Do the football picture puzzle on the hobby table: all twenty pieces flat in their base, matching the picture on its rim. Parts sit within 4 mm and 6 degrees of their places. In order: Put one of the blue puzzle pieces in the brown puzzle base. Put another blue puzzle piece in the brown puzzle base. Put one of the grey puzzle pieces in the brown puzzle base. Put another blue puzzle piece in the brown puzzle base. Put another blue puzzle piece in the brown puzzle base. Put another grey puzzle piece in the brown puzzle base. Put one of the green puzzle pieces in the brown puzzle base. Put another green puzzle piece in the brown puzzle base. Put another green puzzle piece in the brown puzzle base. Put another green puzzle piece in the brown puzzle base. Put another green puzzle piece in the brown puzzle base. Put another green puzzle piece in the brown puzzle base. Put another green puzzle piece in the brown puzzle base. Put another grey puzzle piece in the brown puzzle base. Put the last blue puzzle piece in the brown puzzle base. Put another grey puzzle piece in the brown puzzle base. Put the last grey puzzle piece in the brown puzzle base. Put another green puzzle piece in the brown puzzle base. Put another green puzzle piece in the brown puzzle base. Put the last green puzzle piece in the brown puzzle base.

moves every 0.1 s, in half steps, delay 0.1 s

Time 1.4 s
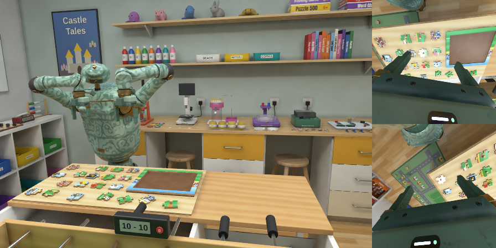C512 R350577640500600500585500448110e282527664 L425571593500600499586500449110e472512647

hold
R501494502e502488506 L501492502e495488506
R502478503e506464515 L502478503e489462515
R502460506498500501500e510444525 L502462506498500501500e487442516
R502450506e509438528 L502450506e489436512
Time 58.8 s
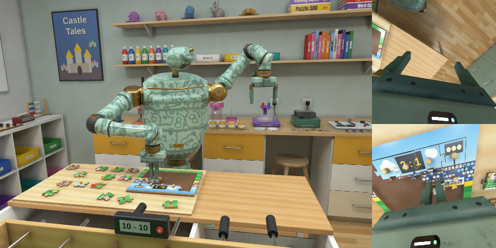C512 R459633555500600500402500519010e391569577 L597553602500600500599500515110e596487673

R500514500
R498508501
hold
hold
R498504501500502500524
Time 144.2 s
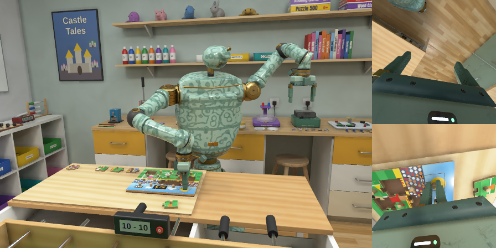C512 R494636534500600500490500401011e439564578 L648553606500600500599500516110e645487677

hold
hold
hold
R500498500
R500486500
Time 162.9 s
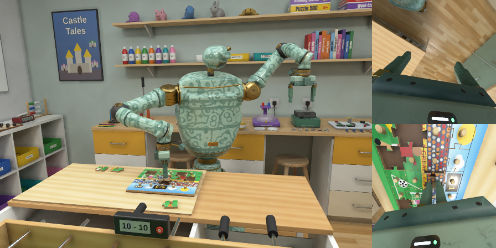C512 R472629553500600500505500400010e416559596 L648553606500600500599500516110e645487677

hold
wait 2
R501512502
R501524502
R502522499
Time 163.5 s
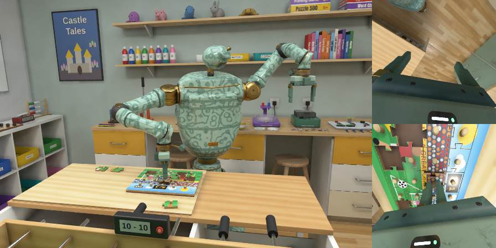C512 R472631553500600500505500400010e416560596 L648553606500600500599500516110e645487677

R502512499
R501506502
R501502504
R500502503
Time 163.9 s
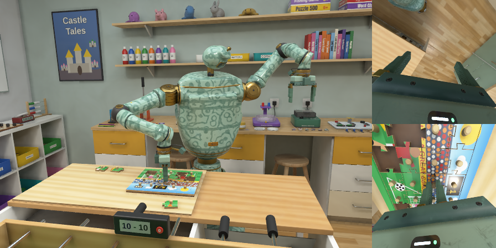C512 R472633553500600500505500400010e417561595 L648553606500600500599500516110e645487677

R497502500
hold
R497502502
R498508501
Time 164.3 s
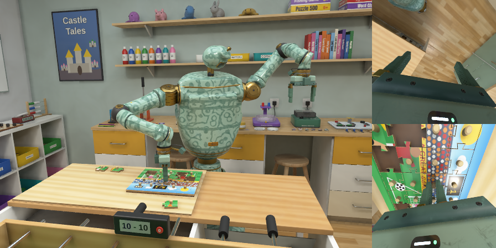C512 R472633553500600500505500400010e416561595 L648553606500600500599500516110e645487677

R502514499
hold
hold
R500500500
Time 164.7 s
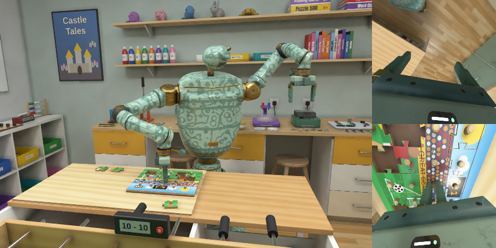C512 R472635553500600500505500400010e417562595 L648553606500600500599500516110e645487677

hold
R500500500500500500524
hold
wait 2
R498496501
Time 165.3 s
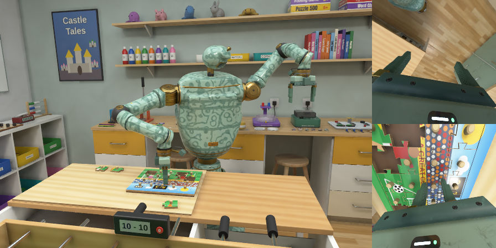C512 R472636553500600500505500400034e417562595 L648553606500600500599500516110e645487677

R498484501
R497470502
R485466513500510500500
R467468526500520500500
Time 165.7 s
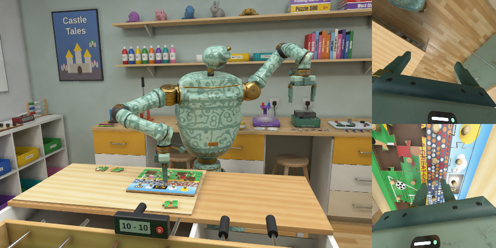C512 R471631553500600500504500400034e416561596 L648553606500600500599500516110e645487677

R445478543500532500500
R427490556500544500500
R414496565500552500500
R407498572502556499500
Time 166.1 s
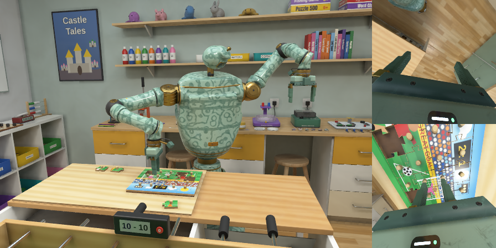C512 R458627563500600500476500403034e407556607 L648553606500600500599500516110e645487677

R405500573502558499500
R402500573501558502500
R402500573501558502500e480448601
R403500575502558499500e492454601
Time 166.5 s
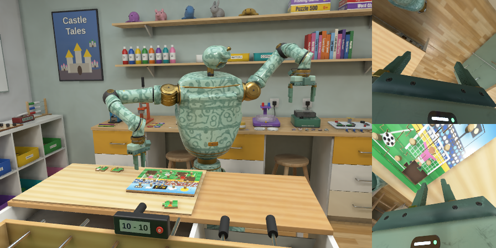C512 R436627580500600500436500423034e398545630 L648553606500600500599500516110e645487677

R405500573502558499500
R405500571501556502500
R415500564501550502500
R432504552500542500500
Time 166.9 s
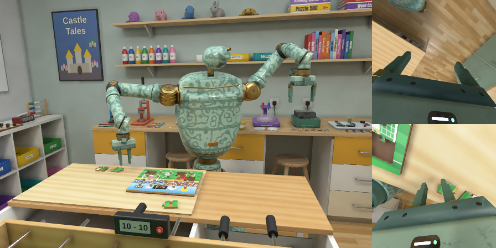C512 R416627596500600500409500458034e397535652 L648553606500600500599500516110e645487677

R452510536500528500500
R472512522501516502500
R485510510501508502500
R493508505500504500500
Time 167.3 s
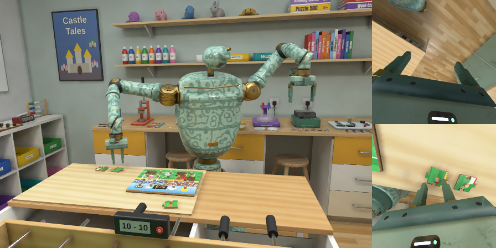C512 R407629603500600500403500477034e399531660 L648553606500600500599500516110e645487677

hold
hold
hold
R493508497
R488518496e496514491
